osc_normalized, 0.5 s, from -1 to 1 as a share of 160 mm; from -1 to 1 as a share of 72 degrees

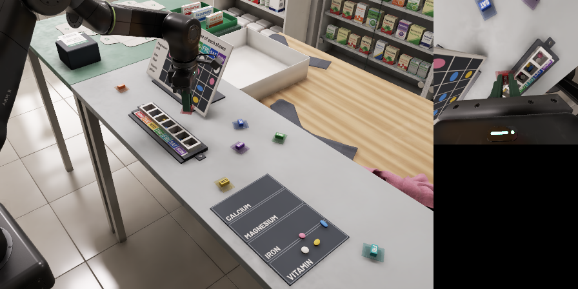R 690 21 81, 0 0 -100, -81 -59 0, 12. Base. Camera 80 -722 729, 54 55 -64, 71 -70 -1

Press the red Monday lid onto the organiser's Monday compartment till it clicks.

[-0.190, 0.691, -0.041, -0.005, -0.004, -0.468, 1.00, 0.000, 0.000, 0.000]
